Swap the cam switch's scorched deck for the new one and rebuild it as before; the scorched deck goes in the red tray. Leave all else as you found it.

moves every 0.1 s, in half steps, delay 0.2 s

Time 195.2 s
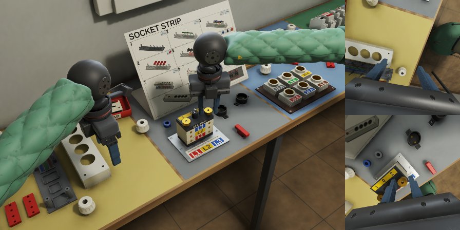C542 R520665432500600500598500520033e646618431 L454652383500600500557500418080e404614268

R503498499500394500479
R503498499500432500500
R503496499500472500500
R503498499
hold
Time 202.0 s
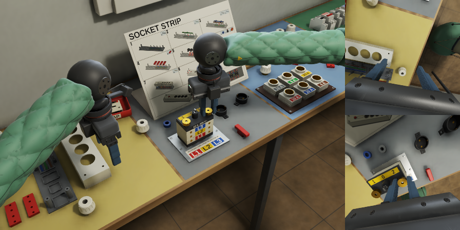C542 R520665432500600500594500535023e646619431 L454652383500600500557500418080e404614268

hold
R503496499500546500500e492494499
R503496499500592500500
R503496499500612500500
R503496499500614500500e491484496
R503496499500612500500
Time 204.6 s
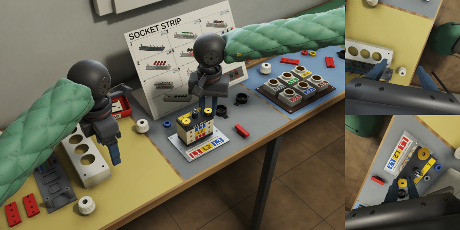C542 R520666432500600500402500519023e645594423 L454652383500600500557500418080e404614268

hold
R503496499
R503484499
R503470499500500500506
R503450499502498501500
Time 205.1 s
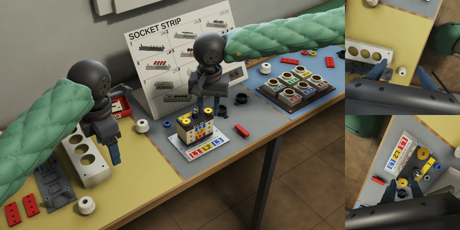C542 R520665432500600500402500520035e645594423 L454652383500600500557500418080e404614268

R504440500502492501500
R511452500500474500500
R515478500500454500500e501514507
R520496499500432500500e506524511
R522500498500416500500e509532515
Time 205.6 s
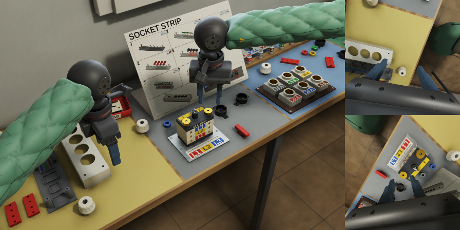C542 R521654432500600500400500507041e647590421 L454652382500600500557500418080e404614268

R524502499500408500500e513540516
R527500498500406500500e511540515
R527502498500406500500e509538515
R526502500500406500500e512536513
R524502499500406500500e510536513
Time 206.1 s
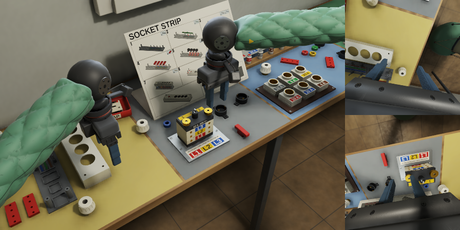C542 R527655432500600500431500427041e654598424 L454652383500600500557500418080e404614268

R524502499500406500500e510538513
R525500497500408500500e511534511
R525502497500406500500e511534511
R524502499500406500500e511532509
R524506499500406500500e510532508
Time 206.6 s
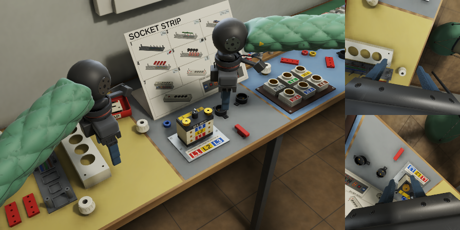C542 R532656432500600500502500400041e658605426 L454652383500600500557500418080e404614268

R525512497500406500500
R527514498500406500500
R526520500501406498500
R524522499501406498500e512534507
R524526499500406500500e513532505
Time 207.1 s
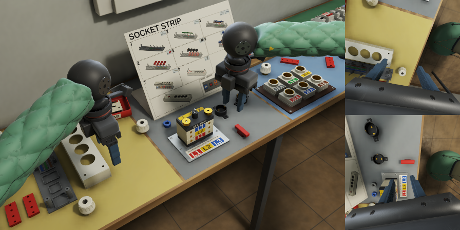C542 R539660431500600501583500444041e665615428 L454652383500600500557500418080e404614268

R525524497500406500500e513534505
R525526497498404499500e513534505
R522524498500410500500
R520526499500420500500
R518526499500436500500
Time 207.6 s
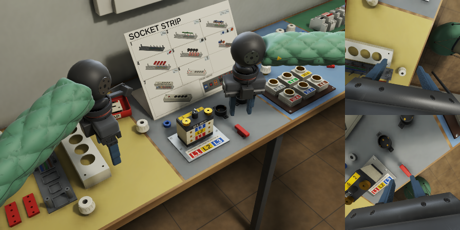C542 R544666431500600500598500518041e670620428 L454652383500600500557500418080e404614268

R512526498500462500500
R505524498500484500500
R501512498
R501502498500498500500
hold
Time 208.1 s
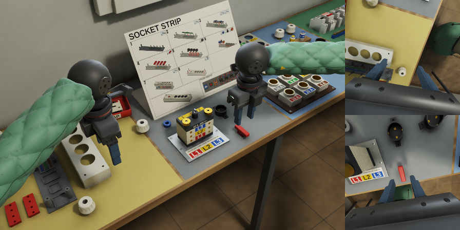C542 R547674431500600500583500555041e673627429 L454652383500600500557500418080e404614268

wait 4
R501498498
hold
R501498498
hold
hold
R501506498
R501516498
R501530498
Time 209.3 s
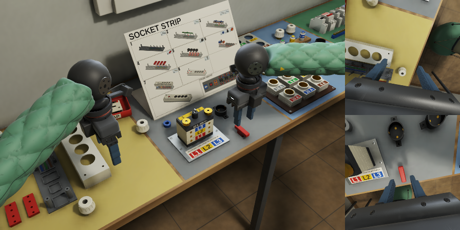C542 R547674431500600500583500556041e673627429 L454652383500600500557500418080e404614268

R501540498e490516504
R501540498
R501534498
R503528499
R503522499
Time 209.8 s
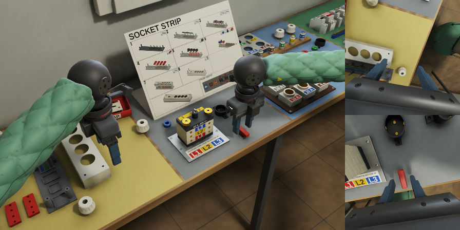C542 R546683431500600500583500556041e673630429 L454652383500600500557500418080e404614268

R503510499
hold
hold
R501496498500500500460
hold
hold
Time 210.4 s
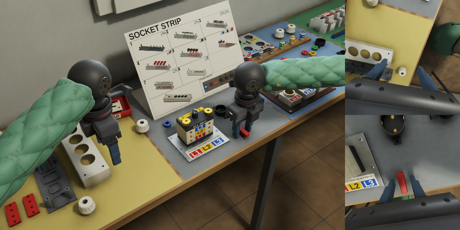C542 R547687431500600500583500556041e673633429 L454652383500600500557500418080e404614268

hold
hold
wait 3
R501484498
R501466498
R501440498
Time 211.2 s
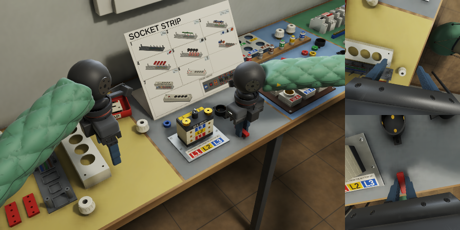C542 R547687431500600500583500556015e673633429 L454652383500600500557500418080e404614268

R496418498e481464499
R480408496
R461404495
R433410495
R408420493
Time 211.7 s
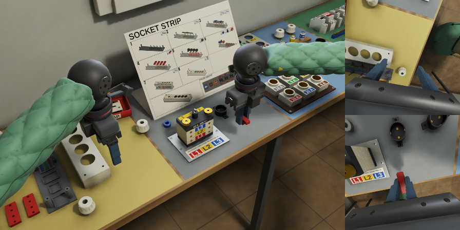C542 R545671431500600500583500556015e671625429 L454652383500600500557500418080e404614268

R389440492e374464507
R387460491e376472504
R405482490
R429496493
R462510498
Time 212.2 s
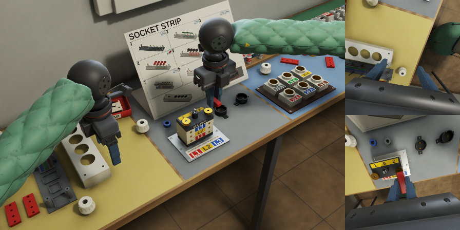C542 R517653429501600499583500556015e641614430 L454652383500600500557500418080e404614268

R486518498
R498514499
hold
hold
hold
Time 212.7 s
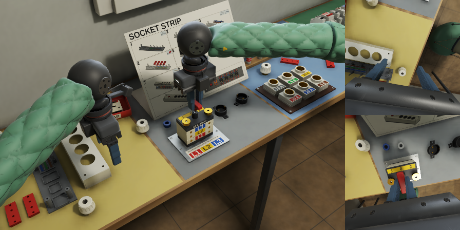C542 R510656429500600500583500556015e635615431 L454652383500600500557500418080e404614268

R503498499
R503500499
R503504499
R503506499
R503508499
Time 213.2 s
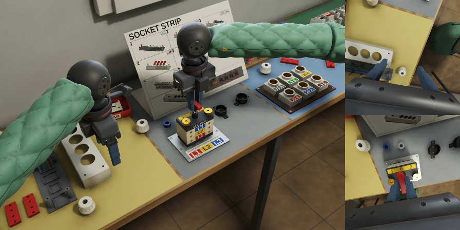C542 R509656429500600500583500556015e635615431 L454652383500600500557500418080e404614268

R503508499
R503510499
R503516499
R503520499
R502498501500500500500
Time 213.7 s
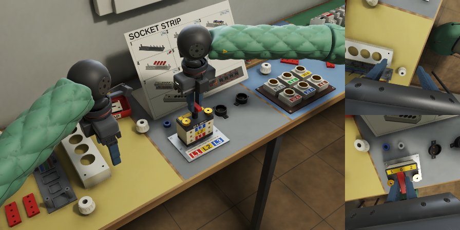C542 R509658429500600500583500556015e635616431 L454652383500600500557500418080e404614268

R503498499
hold
hold
hold
hold
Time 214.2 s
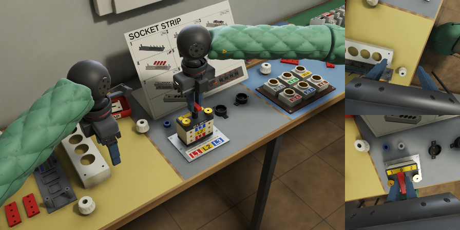C542 R509658429500600500583500556015e635617431 L454652383500600500557500418080e404614268

hold
R503502499
R503506499
R503512499
R503498499
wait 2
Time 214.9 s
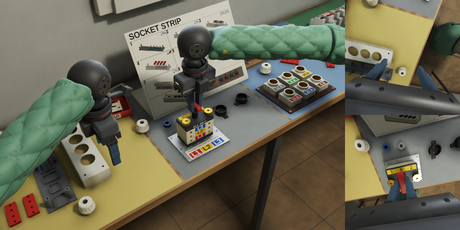C542 R509658429499600501583500556015e635617431 L454652383500600500557500418080e404614268

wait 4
R502500501
hold
R501500498500498500500
hold
R502500496500500500500
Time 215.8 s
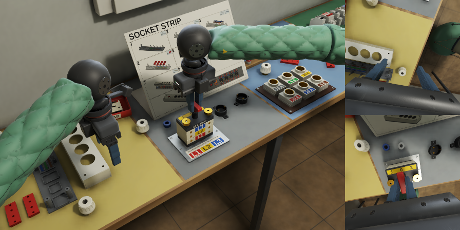C542 R509658429500600500583500556015e635617431 L454652383500600500557500418080e404614268

R503500497
hold
R505500498
R507500499
hold
R506500500
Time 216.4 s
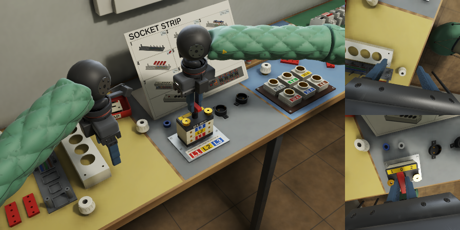C542 R509658428500600500583500556015e635617431 L454652383500600500557500418080e404614268

R504500502
R502498501
hold
R500496500
hold
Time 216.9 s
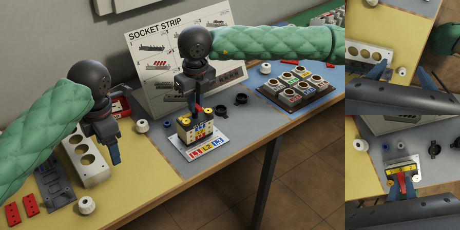C542 R510658429500600500583500556015e636617431 L454652383500600500557500418080e404614268

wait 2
R501498498
R501500498
R503504499
R503508499
R503508499
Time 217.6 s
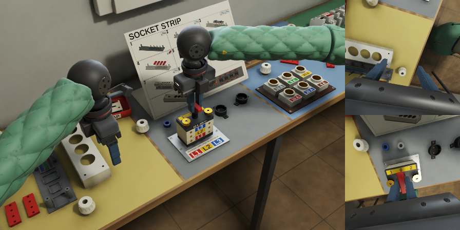C542 R510658429500600500583500556015e635617431 L454652383500600500557500418080e404614268

R503506499
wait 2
R503502499
R503508499
R503512499
R503516499
R503522499
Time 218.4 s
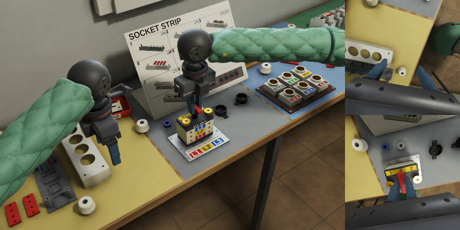C542 R510660429500600500583500556015e636618431 L454652383500600500557500418080e404614268

R503526499
R501530498
R501534498
R502498501
hold
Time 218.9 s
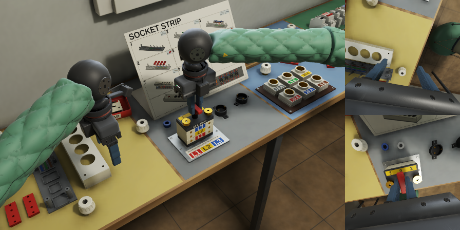C542 R510660429500600500583500556015e635619431 L454652383500600500557500418080e404614268

hold
hold
hold
hold
R501494498 L503498499
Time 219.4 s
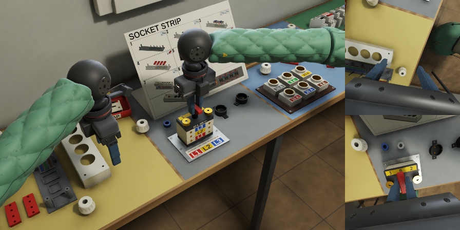C542 R510660429500600500583500556015e635619431 L454652383500600500557500418080e404614268

R501492498
hold
R501490498
hold
hold
R503496499
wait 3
R503498499
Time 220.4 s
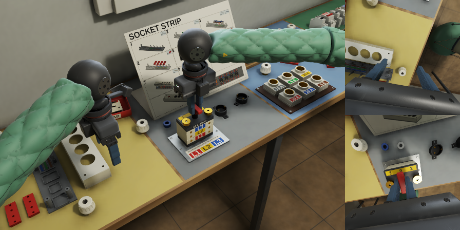C542 R510660429500600500583500556015e636619431 L454652383500600500557500418080e404614268

hold
hold
hold
R503498499500500500525
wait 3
R503492499
R503478499
R503462499500500500540
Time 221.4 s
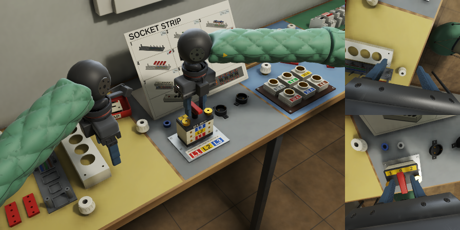C542 R510660429500600500583500556040e636619431 L454652383500600500557500418080e404614268

R511448500
R526442506
R555448518
R583458525e564494498
R605464534e583502497
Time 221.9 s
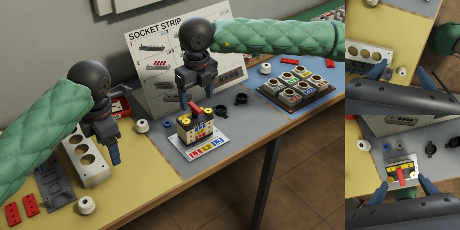C542 R513649430500600500583500556080e640614430 L454652383500600500557500418080e404614268

R615460536e591504494
R613460535e588504490
R606464532e583506488
R583478525e562510491
R562490518
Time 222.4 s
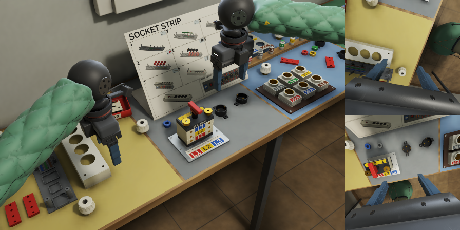C542 R538641438500600500583500556080e661613428 L454652383500600500557500418080e404614268

R535506510
R516516504
R506512500
hold
hold
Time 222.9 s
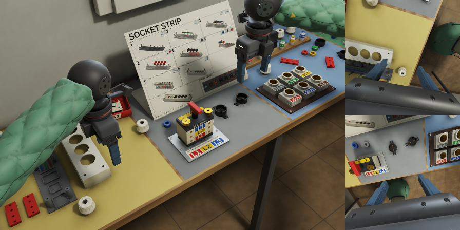C542 R552640442500600500583500556080e673615426 L454652383500600500557500418080e404614268

hold
hold
hold
hold
hold
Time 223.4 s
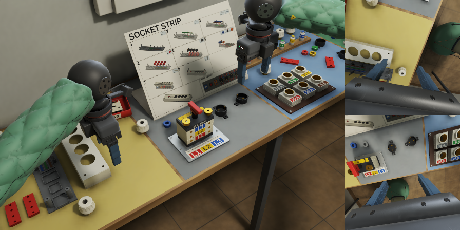C542 R552641442500600500583500556080e674616426 L454652383500600500557500418080e404614268

hold
hold
hold
